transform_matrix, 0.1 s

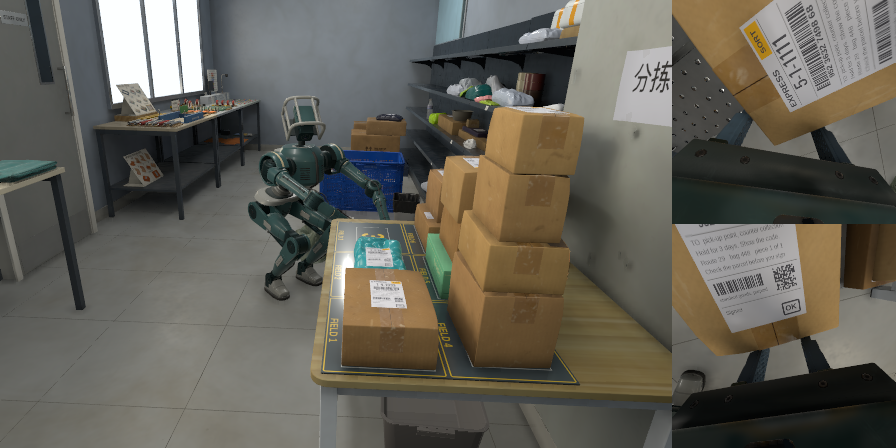R 460 -10 303, 8 -17 -98, 68 -71 17, 44. L 547 163 293, 1 5 -100, -100 -1 -1, 77. Base. Camera 1846 -1593 1307, -65 68 -34, 71 70 3
right matrix: 0.728 0.681 0.077 0.460 0.683 -0.711 -0.166 -0.010 -0.059 0.173 -0.983 0.303; gripper: 0.044
left matrix: 0.010 -1.000 0.006 0.547 -0.999 -0.010 0.053 0.163 -0.053 -0.007 -0.999 0.293; gripper: 0.077
base: 0.000 0.000 0.000

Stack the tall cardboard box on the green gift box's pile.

right matrix: 0.729 0.679 0.090 0.465 0.684 -0.713 -0.153 -0.003 -0.039 0.173 -0.984 0.312
left matrix: -0.025 -1.000 0.002 0.541 -0.999 0.025 0.037 0.150 -0.037 -0.001 -0.999 0.302; gripper: 0.071
